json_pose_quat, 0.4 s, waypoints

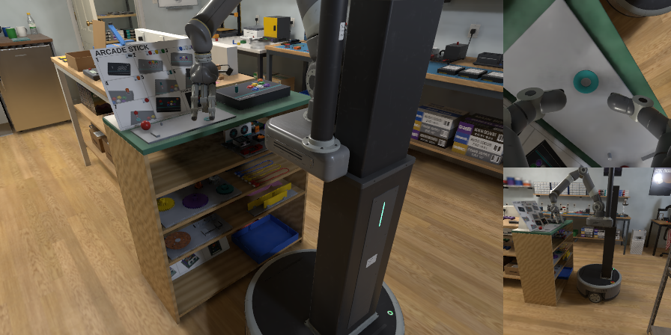R 519 154 930, 0 0 -100, -81 58 0, 46, tips 0 -36 159, 30 125 157, 0 33 160, -30 125 157. Base. Camera -544 697 1335, 72 -50 -49, -58 -82 -2
{"arm": {"position": [0.519, 0.154, 0.930], "rotation": [0.001, 0.458, -0.889, -0.001], "gripper": 0.046, "thumb": [0.000, -0.036, 0.159], "index": [0.030, 0.125, 0.157], "middle": [0.000, 0.033, 0.160], "ring": [-0.030, 0.125, 0.157]}, "base": [0.000, 0.000, 0.000]}

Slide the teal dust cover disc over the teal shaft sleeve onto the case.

{"arm": {"position": [0.520, 0.153, 0.889], "gripper": 0.048, "thumb": [0.000, -0.036, 0.158], "index": [0.030, 0.124, 0.156], "middle": [0.000, 0.034, 0.160]}}
